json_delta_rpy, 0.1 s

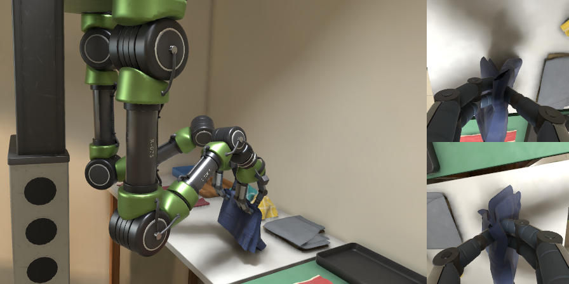R 452 -76 968, 15 5 -99, -99 -6 -16, 3, tips 0 -8 144, 12 11 146, -12 12 146. L 439 47 968, 16 -1 -99, 98 8 16, 3, tips 0 10 144, 12 -10 145, -12 -10 146. Base. Camera -145 -981 1376, 44 88 -20, 90 -44 6

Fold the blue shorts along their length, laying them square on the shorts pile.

{"right": {"position": {"x": 4.4, "y": 0.4, "z": 9.0}, "rotation": {"roll": 0.1, "pitch": -1.1, "yaw": 0.2}, "grip": 0.00}, "left": {"position": {"x": 4.2, "y": -0.1, "z": 9.0}, "rotation": {"roll": 0.1, "pitch": -1.1, "yaw": 0.2}, "grip": 0.00}}
